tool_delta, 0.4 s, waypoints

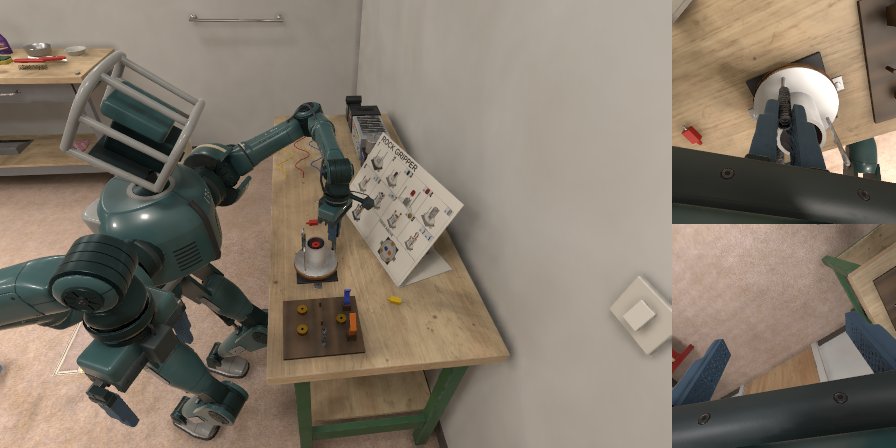R -230 488 237, 0 100 0, 29 0 96, 110. L 14 688 739, -3 100 -1, -47 -2 -88, 12. Base. Camera 820, 2 66 75, 100 -3 0

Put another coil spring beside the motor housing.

R500500500 L500500507500500500495
